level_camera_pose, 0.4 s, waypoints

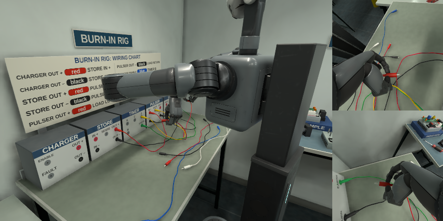R 153 360 1220, -39 90 18, 92 36 18, 0, tips 17 34 107, 25 56 108, 6 45 63, -13 42 57. L 6 358 843, -35 87 34, -32 -45 83, 1, tips 16 -31 107, 24 -53 108, 6 -45 63, -14 -43 56. Base. Camera 495, 0 33 94, 100 0 0
R538590555461590518592536518000t500500500i500500500m500500500r500500500 L501590461465587534468455583001t500500500i500500500m500500500r500500500 B500500500

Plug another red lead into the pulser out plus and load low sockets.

R541591563454589508585541533000t501506497i499494497r500499501 L507590486472584547481447583000t503486494i499514490m500500501r500501500
